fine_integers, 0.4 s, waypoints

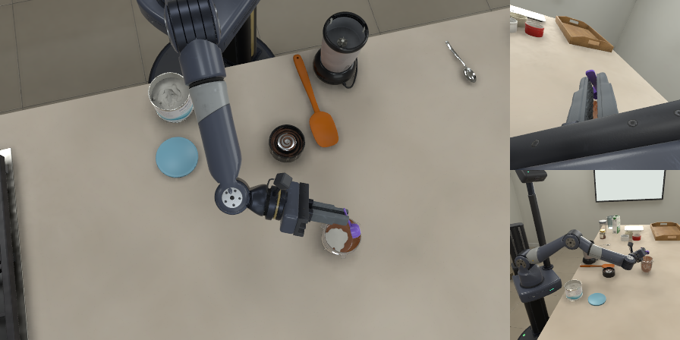R 432 670 1075, -36 93 -6, 73 32 60, 8. Camera 651 597 1943, -23 -14 -96, -53 85 0
43214,67001,107519,-5015,-17639,-13747,840

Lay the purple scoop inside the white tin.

42284,60226,107476,-7532,-21515,-11611,0
